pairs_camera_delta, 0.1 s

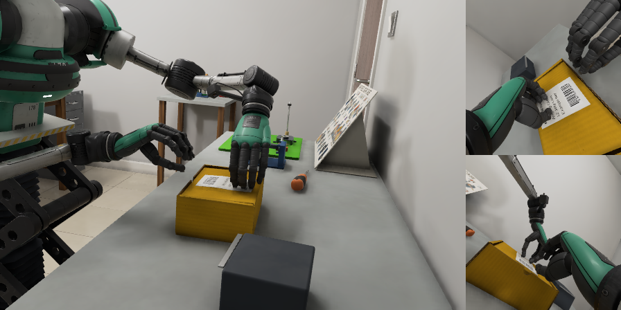R -103 12 804, 81 59 -2, 57 -80 -21, 17, tips 15 31 124, 21 63 125, 4 63 125, -13 63 121, -27 65 110. L 15 50 796, -7 97 24, 18 -22 96, 22, tips 18 -31 122, 21 -67 124, 4 -69 124, -12 -72 122, -27 -73 109. Base. Camera 344, 8 -96 -26

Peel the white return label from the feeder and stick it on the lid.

R: position x=-3 y=-1 z=-8 rotation rx=+0.1 ry=+0.0 rz=+0.1 grip=+1 thumb thumb_x=+0 thumb_y=+0 thumb_z=+0 index index_x=+0 index_y=+0 index_z=+0 middle middle_x=+0 middle_y=+1 middle_z=+0 ring ring_x=+0 ring_y=-1 ring_z=+0 little little_x=+0 little_y=-1 little_z=+0 | L: position x=+1 y=+11 z=+6 rotation rx=+0.8 ry=+0.0 rz=+0.1 grip=+11 thumb thumb_x=-3 thumb_y=+8 thumb_z=+2 index index_x=+0 index_y=-3 index_z=+1 middle middle_x=+0 middle_y=-2 middle_z=+1 ring ring_x=+0 ring_y=+0 ring_z=+0 little little_x=+0 little_y=+0 little_z=+0 | base forward=+0 left=+0 turn_left=+0.0
